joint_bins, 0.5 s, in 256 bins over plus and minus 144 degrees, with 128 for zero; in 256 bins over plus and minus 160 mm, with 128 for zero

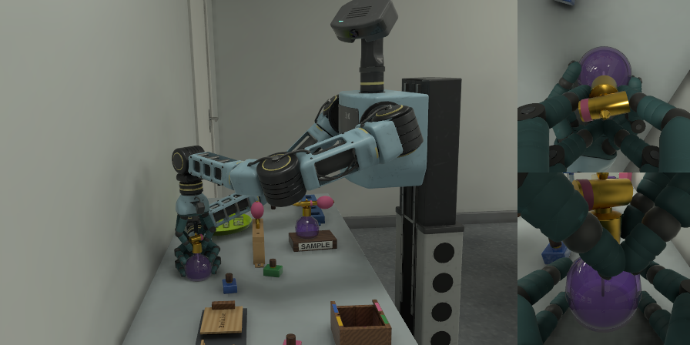R joints 41 5 -39 40 111 -70 -14, 532 56 31, -4 98 -21, 100 4 0, 54, tips 19 -35 131, 19 35 131, -19 38 131, -19 -40 131. L joints 70 12 -72 69 -113 95 69, 536 42 89, 0 1 -100, 96 28 0, 19, tips 19 18 131, 19 -17 131, -19 -6 130, -19 5 130. Torso joints 694. Base. Camera 466 1293 531, -8 -98 -21, -100 9 -4

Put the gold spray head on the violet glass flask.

128 128 128 128 128 128 128 89 128 128 128 128 128 128 128 128 128 128 128 128 129 133 125 135 131 126 77 9 128 128 128 128 128 128 128 128 128 128 128 128 128 128 128 128
